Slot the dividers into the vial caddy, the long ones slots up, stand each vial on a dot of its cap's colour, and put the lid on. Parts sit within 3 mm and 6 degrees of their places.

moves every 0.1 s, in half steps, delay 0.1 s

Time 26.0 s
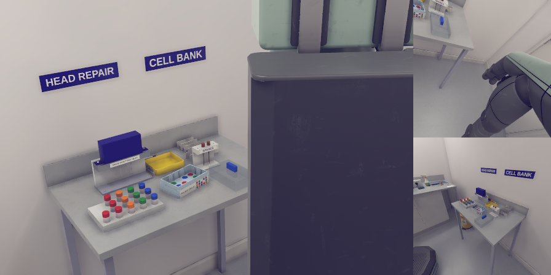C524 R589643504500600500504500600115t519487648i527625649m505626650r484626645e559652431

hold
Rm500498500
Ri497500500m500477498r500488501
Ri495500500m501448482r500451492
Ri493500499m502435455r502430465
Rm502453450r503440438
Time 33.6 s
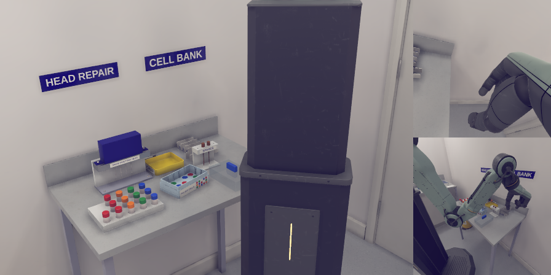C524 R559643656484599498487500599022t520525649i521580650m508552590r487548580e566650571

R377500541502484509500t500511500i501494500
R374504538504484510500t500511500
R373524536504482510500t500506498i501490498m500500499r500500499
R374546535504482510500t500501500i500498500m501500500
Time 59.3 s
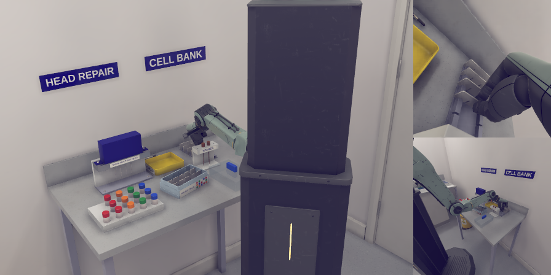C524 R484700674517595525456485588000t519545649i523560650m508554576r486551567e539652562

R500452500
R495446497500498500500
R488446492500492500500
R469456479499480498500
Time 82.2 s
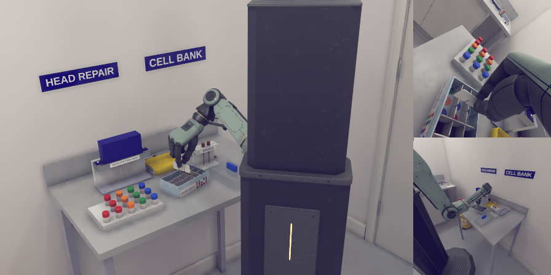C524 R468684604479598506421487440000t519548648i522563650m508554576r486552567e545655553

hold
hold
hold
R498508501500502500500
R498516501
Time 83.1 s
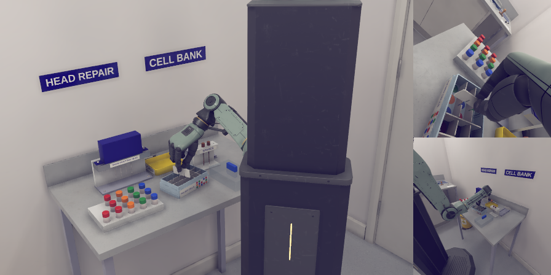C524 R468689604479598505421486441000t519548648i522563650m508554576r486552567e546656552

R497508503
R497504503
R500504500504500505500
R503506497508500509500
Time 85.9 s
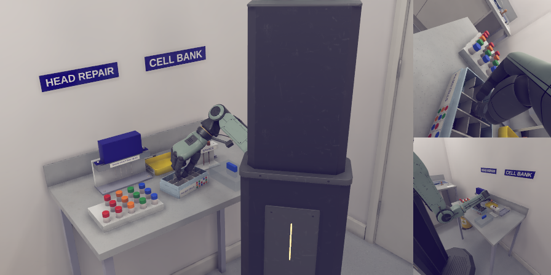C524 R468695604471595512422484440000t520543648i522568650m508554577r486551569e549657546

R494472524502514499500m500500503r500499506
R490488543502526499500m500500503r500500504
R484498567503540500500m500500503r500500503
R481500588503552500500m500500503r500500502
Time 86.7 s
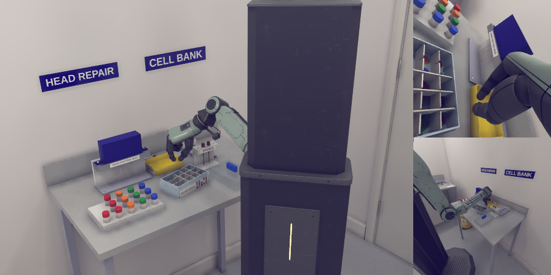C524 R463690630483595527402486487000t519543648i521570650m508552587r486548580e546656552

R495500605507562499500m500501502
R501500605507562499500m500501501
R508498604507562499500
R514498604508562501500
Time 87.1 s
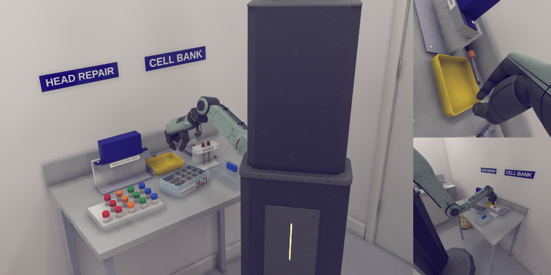C524 R463690654498594534406487532000t519543648i521570650m508552590r486548580e541653558

R518500606507562499500
R521500604507560499500
R523498597507556499500
R522502584504548499500
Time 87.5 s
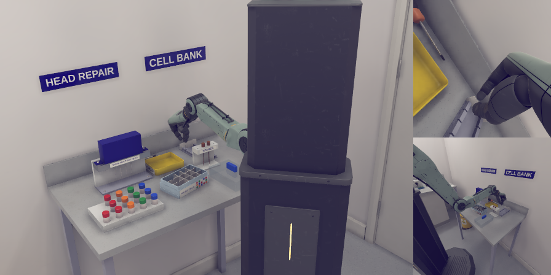C524 R467690677515593534431485571000t519543648i521570650m508552590r486548580e532648569

R517512559504536499500
R510522536504522499500
R505524515
R503520503502502499500
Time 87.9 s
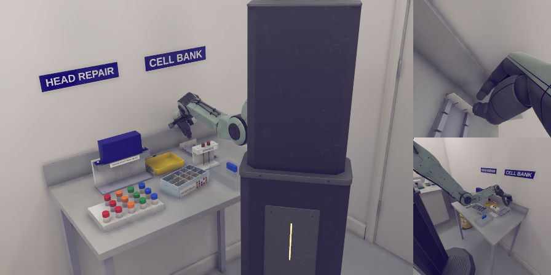C524 R471692691524592531453484587000t519543648i521570650m508552590r486548580e525641578

R503512500
R500504500
hold
R500500500
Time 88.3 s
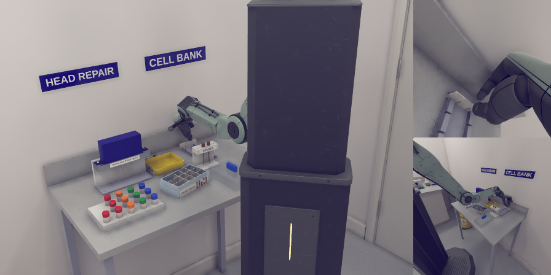C524 R471695691525592531453483587000t519543648i521570650m508552590r486548580e525640579

hold
R500504500
R500510500
R500518500
R500524500
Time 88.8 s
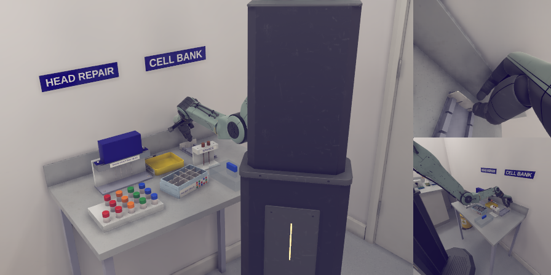C524 R471696691525592531453483587000t519543648i521570650m508552590r486548580e525640579

R500520500
R500512500
hold
hold
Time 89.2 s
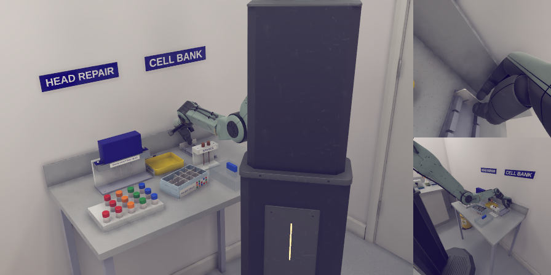C524 R471700691525592531453483587000t519543648i521570650m508552590r486548580e524640579

hold
R502502499t500502500i500497500
Rt500504500i500495500
R500502500
Rt500503500i501494500
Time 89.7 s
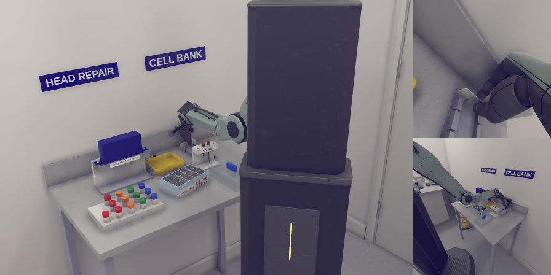C524 R471701691525592531453483587000t519545648i522567651m508552590r486548580e524640579

R500500500t500503501
Rt500499500i500498499
R502494499t501505498i501494497m500500498r500500499
R502486499t502510496i502490496m500499496r500500496
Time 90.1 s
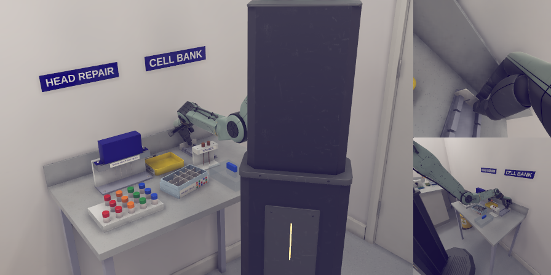C524 R471701691525592531453483587000t519545649i522563651m508552590r486548580e524640579

R500468500t502515495i502491496
R500452500i501493497m500500496r500500496
R498446494500498500500t501514495i501494497m500500496r500500497
R495446485500494500500i501494497m500500496r500500497
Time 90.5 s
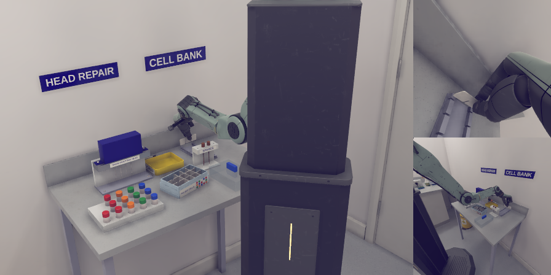C524 R471693691525592531453483587000t519545649i523560650m508552585r486548575e525640579

R488456465497480500500i501494497m500500496r500501497
R483470441497468500500i501494497m500500496r500501497
R476484417497454500500
R472494400496444501500t502514496i501494497m501500497r500501497
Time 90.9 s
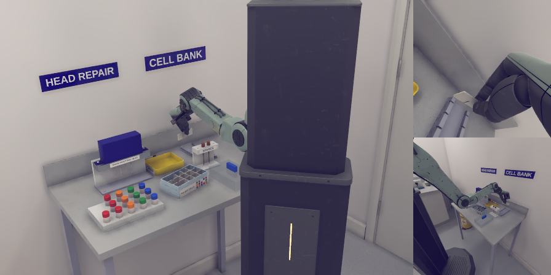C524 R468684681519592534438484577000t519545649i523560650m508552580r486549571e529645573

R474500393494440500500
R477502391494440500500i501494497m500501498r500501497
R481502392493440501500
R485502391493438501500
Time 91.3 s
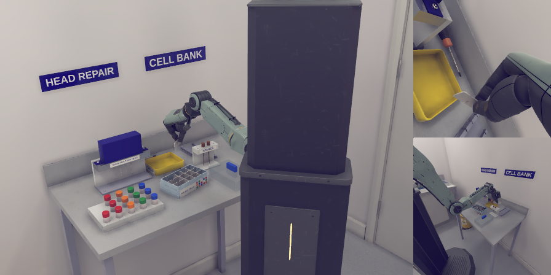C524 R462684658503593537411486542000t519545649i523560650m508553577r486550568e537652561

R492502390493438501500i501494497m500501499r500501499
R497502389493438501500
R501502391493438501500
R506502391493440501500
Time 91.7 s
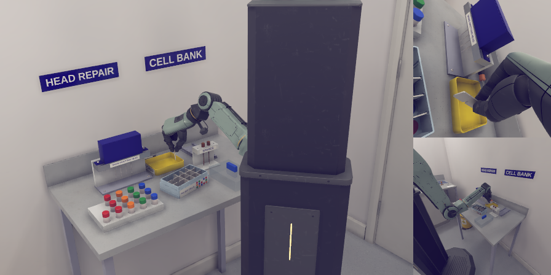C524 R460684633487594531401487498000t519545649i523560650m508554576r486551567e543655553

R512502392493440501500
R513502393492440499500
R514502403492446499500
R513502420494454500500
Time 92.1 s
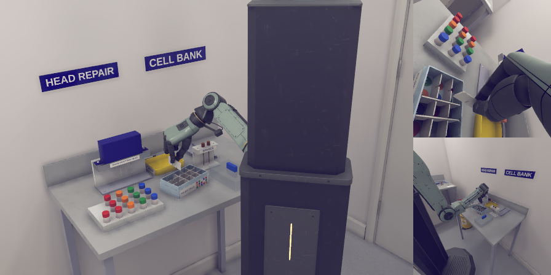C524 R462684609475595520411486456000t519545649i523560650m508554576r486551567e547657548

R510502447494468500500t503514495i501495497
R504504470496482498500
R502510487
R500512497
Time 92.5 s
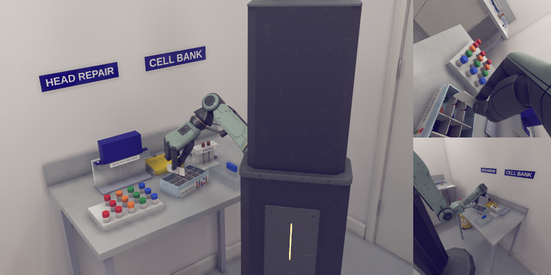C524 R463684599472595513422485439000t520545649i523560650m508554576r486551567e547657547

R500508500497500500500
hold
hold
R496504498502506493500
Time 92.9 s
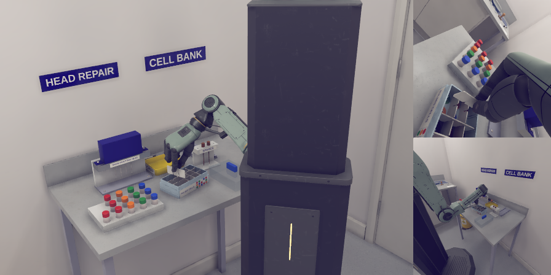C524 R463686598472595511422484439000t520545649i523560650m508554576r486551567e548657547

R490506495504510489500
R492508497503506492500
R497510500
R500512500
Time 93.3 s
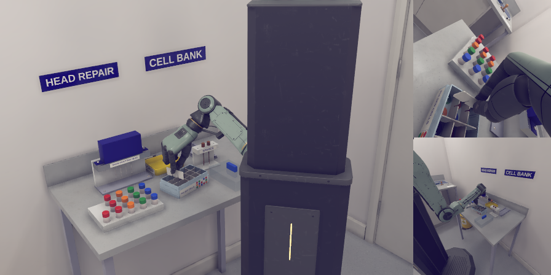C524 R462687598478597514419490442000t520545649i523560650m508554576r486551567e547657546

R502512499
R500512500
R498512501
R497508503
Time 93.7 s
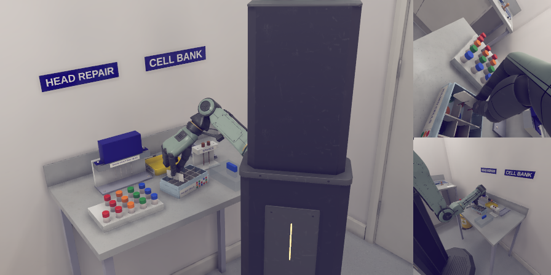C524 R462690598478597514419490442000t520545649i523560650m508554576r486551567e547657546

R497502503501500502500t504515495i501495498
R500502500504500505500
R505506496508500509500
R506510495509500511500
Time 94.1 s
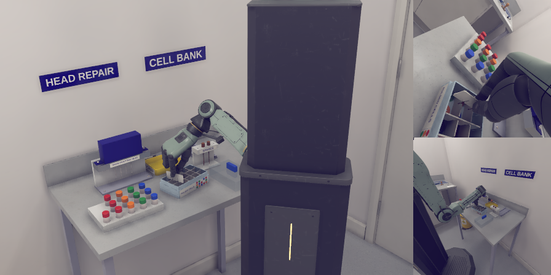C524 R462691598476596516419489442000t520545649i523560650m508554576r486551567e548657545

R505512496508500509500
R503516497505500506500
R502520499
R500522500
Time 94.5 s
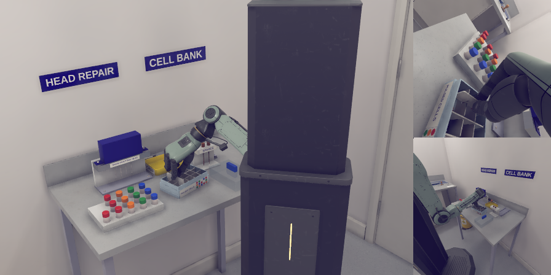C524 R462694598470593521420488441000t520545649i523560650m508554576r486551567e551658540

R500520500
R500516500
R500512500
R500506500
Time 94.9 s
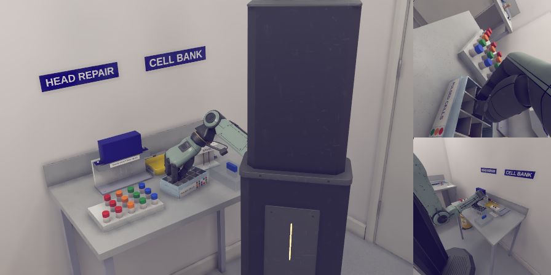C524 R462698598470593521420488441000t520545649i523560650m508554576r486551567e552658540

hold
hold
R500502500t502508498i500498499
R500500500t501500500i500501500
Rt500499500
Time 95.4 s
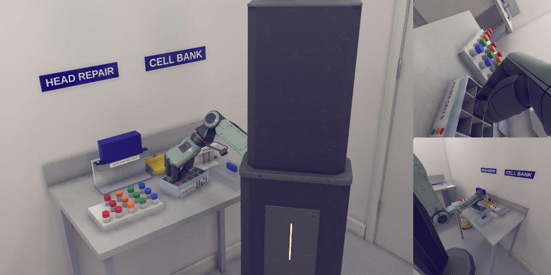C524 R462698598470593521420488441000t520545649i523560650m508554576r486551567e552658540

hold
Rt501500500i500502501
R500500500i499503501
R500496500t501496500i499508502m500500501r500500501
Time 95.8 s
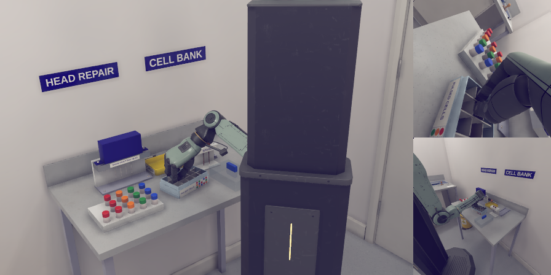C524 R462698598470593521420488441000t520542649i523560650m508554576r486551567e552658540

R500492500t500494499i497515502m500499506r500498506
R500486500t499495499i498510500m500498509r500497508
R500482500t499499500i499506500m500498509r500497508
R500480500t500502500i500502498m500500507r500499506
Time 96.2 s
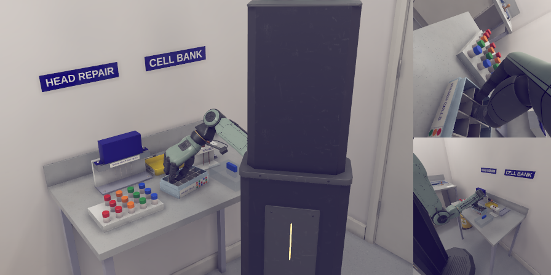C524 R462696597470593521420488441005t520537648i521570652m508552583r486549573e552658540

R500480500t500503500i500500499m500500503r500500505
R500488500t500503500m500501503
Rt500503500
hold
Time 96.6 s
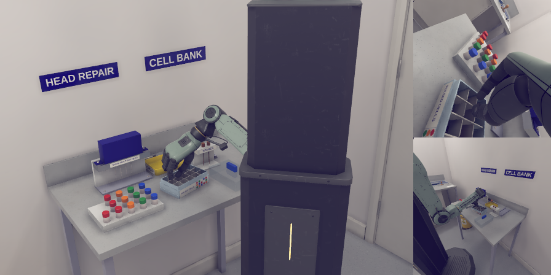C524 R462693598470593521420488441002t520540649i521571650m508552588r486548579e552658540

hold
R500488500t500498500i500502500
R497478497500502500500t499494500i499506500
R488470486497510497500t500491500i499509500
R479468473493518495500t500489500i499511500
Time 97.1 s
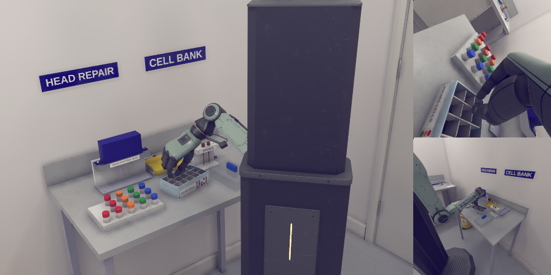C524 R462690597470593521420488442004t520540649i521572650m508553589r486548579e551658540

R466478455488530492500t500489500i499511500
R455492439484540490500t500490500i499510500
R450498433482542492500t500494500i499506500
R449498435482542492500
